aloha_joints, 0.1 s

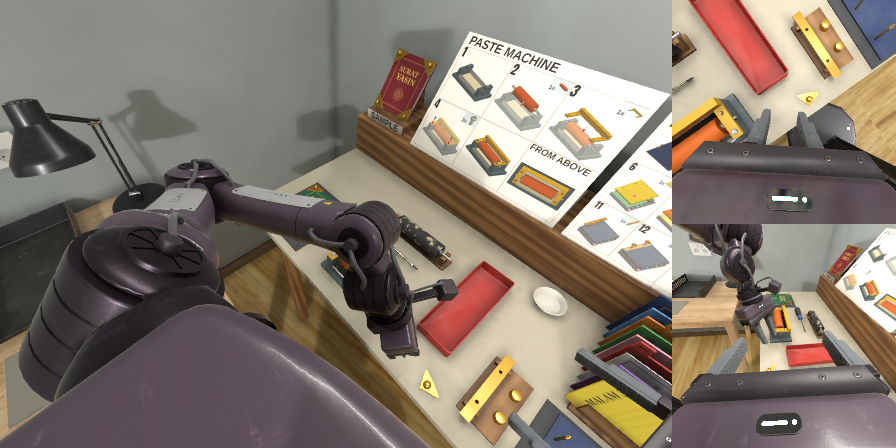R joints 29 93 -55 143 -9 17 -127, 345 -73 263, 25 91 -33, 97 -21 15, 110. L joints 41 55 -60 137 -76 -38 -72, 345 99 109, 29 -28 -91, -71 -70 -1, 38. Torso joints 764. Base. Camera 109 54 661, 46 46 -76, 70 -71 0
[0.722, 0.952, -1.051, 2.386, -1.328, -0.656, -1.253, 0.34, 0.499, 1.627, -0.962, 2.496, -0.158, 0.303, -2.219, 1.00, 0.764, 0.000, 0.000, 0.000]

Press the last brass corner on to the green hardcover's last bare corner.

[0.874, 0.785, -1.266, 2.301, -1.307, -0.692, -1.209, 0.34, 0.499, 1.628, -0.962, 2.497, -0.157, 0.303, -2.219, 1.00, 0.764, 0.000, 0.000, 0.000]
